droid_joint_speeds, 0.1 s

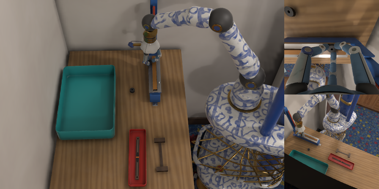R joints -4 27 -9 92 5 61 94, 545 -24 89, 0 0 -100, -18 -98 0, 19, tips 0 -17 146, 17 6 146, -11 13 146. Torso joints 399. Camera 159 1132 1448, 21 -56 -80, -94 -33 -2

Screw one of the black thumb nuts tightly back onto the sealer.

[0.00, 0.00, 0.00, 0.00, 0.00, 0.00, 0.00, 0.85, 0.000, -0.020, 0.010, 0.019, 0.012, 0.002, -0.011, 0.001, 0.000, 0.000]
